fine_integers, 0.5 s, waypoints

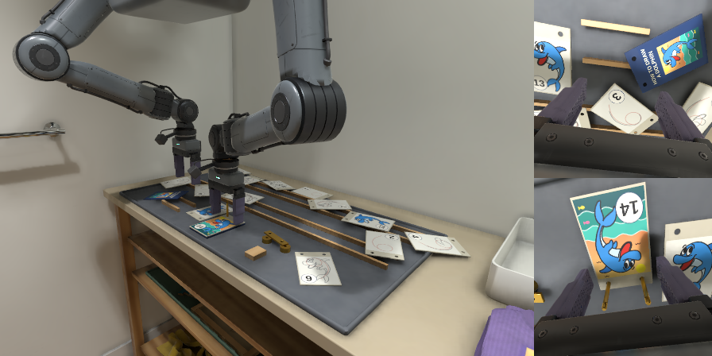R 118 10 33, -1 0 -100, 0 100 0, 87. L 141 240 85, 0 0 -100, 6 100 0, 94. Base. Camera -378 -634 372, 68 68 -28, 71 -71 1
11801,1038,3267,21,-31365,28,8711,14132,23998,8521,989,31393,-18,9400,0,0,0

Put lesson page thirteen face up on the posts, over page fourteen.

15869,-3074,8916,4143,-31095,-25,9400,12063,22289,8521,843,31370,-85,9400,5,3,0
